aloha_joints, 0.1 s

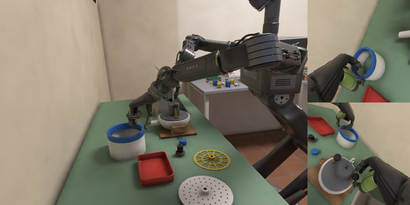R joints 103 22 -102 105 65 -63 69, 493 22 151, 0 0 -100, 92 40 0, 32, tips 15 23 124, 24 70 125, 6 71 125, -10 41 65, -22 40 59. L joints 108 49 -121 86 75 -37 22, 627 293 127, 16 19 -97, -91 40 -7, 34, tips 15 -22 124, 24 -71 125, 7 -72 125, -10 -40 66, -21 -39 60. Torso joints 393. Base. Camera 519 1033 457, 6 -95 -31, -100 -4 -7
[1.890, 0.847, -2.114, 1.508, 1.308, -0.652, 0.379, 0.35, 0.015, -0.022, 0.124, 0.024, -0.071, 0.125, 0.007, -0.072, 0.125, -0.010, -0.040, 0.066, -0.021, -0.039, 0.060, 1.792, 0.379, -1.779, 1.829, 1.127, -1.093, 1.204, 0.33, 0.015, 0.023, 0.124, 0.024, 0.070, 0.125, 0.006, 0.071, 0.125, -0.010, 0.041, 0.065, -0.022, 0.040, 0.059, 0.393, 0.000, 0.000, 0.000]

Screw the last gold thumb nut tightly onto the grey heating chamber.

[1.890, 0.847, -2.114, 1.508, 1.308, -0.653, 0.379, 0.35, 0.016, -0.023, 0.124, 0.024, -0.072, 0.125, 0.006, -0.072, 0.125, -0.010, -0.040, 0.066, -0.021, -0.039, 0.060, 1.791, 0.378, -1.779, 1.825, 1.129, -1.093, 1.199, 0.34, 0.015, 0.023, 0.124, 0.024, 0.071, 0.125, 0.006, 0.070, 0.125, -0.010, 0.040, 0.065, -0.022, 0.040, 0.059, 0.393, 0.000, 0.000, 0.000]
